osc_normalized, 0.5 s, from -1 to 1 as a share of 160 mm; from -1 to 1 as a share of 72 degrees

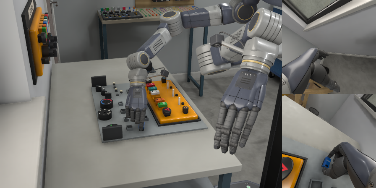R 573 34 32, 0 0 -100, 25 97 0, 20, tips 15 21 125, 15 68 126, 7 44 74, -10 40 66, -22 39 59. L 473 506 282, 0 0 -100, -73 -68 0, 96, tips 15 12 123, 21 -106 124, 4 -106 125, -13 -107 122, -28 -104 102. Base. Camera 785 1051 673, -18 -88 -45, -98 21 -1

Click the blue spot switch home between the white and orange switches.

[-0.050, -0.077, 0.228, 0.004, -0.004, 0.106, 0.91, 0.003, 0.059, -0.014, 0.005, -0.050, -0.014, 0.000, 0.001, -0.024, 0.001, 0.000, -0.027, 0.006, 0.006, -0.023, 0.000, 0.000, 0.000, 0.000, 0.000, 0.000, -1.00, 0.000, 0.000, 0.000, 0.000, 0.000, 0.000, 0.000, 0.000, 0.000, 0.000, 0.000, 0.000, 0.000, 0.000, 0.000, 0.000, 0.000, 0.000]
